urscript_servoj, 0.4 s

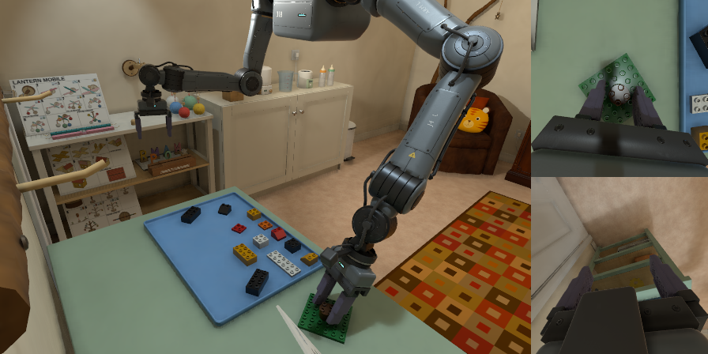R joints 10 -1 1 92 8 -99 82, 497 -247 943, 5 5 -100, -100 2 -5, 94. L joints -18 66 -25 75 -21 -3 -116, 320 590 809, 40 -2 -92, -6 -100 0, 44. Torso joints 594. Base. Camera 670 964 1357, -42 -79 -45, -89 45 2
servoj([0.1673, -0.0245, 0.0237, 1.6110, 0.1396, -1.7298, 1.4319]) # right
rq_move(0) # right
servoj([-0.3111, 1.1432, -0.4328, 1.3014, -0.3587, -0.0440, -2.0167]) # left
rq_move(136) # left
set_torso([0.594])
set_base([0.000, 0.000, 0.0000])

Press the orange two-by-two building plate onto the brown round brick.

servoj([-0.3408, 1.1716, -0.4181, 1.3436, -0.3531, -0.0545, -1.9879]) # left
